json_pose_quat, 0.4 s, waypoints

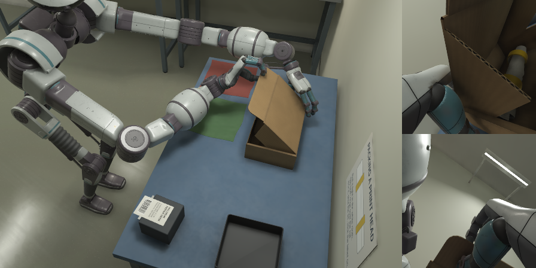R 925 127 1113, 100 -1 3, -3 0 100, 14, tips 21 12 154, 29 45 133, 8 48 130. L 1089 174 915, 26 -17 -95, -66 69 -30, 105, tips 21 5 154, 30 -121 155, 6 -121 154. Base. Camera 998 -1006 1939, -20 65 -74, 96 29 0
{"right": {"position": [0.925, 0.127, 1.113], "rotation": [0.511, 0.493, 0.491, 0.505], "gripper": 0.014, "thumb": [0.021, 0.012, 0.154], "index": [0.029, 0.045, 0.133], "middle": [0.008, 0.048, 0.130]}, "left": {"position": [1.089, 0.174, 0.915], "rotation": [0.088, -0.374, 0.914, -0.130], "gripper": 0.105, "thumb": [0.021, 0.005, 0.154], "index": [0.030, -0.121, 0.155], "middle": [0.006, -0.121, 0.154]}, "base": [0.000, 0.000, 0.000]}

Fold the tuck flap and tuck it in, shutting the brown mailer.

{"right": {"position": [0.923, 0.126, 1.112], "rotation": [0.522, 0.481, 0.481, 0.515], "gripper": 0.000, "thumb": [0.022, 0.030, 0.153], "index": [0.030, 0.038, 0.127], "middle": [0.008, 0.046, 0.128]}, "left": {"position": [1.089, 0.174, 0.916]}}
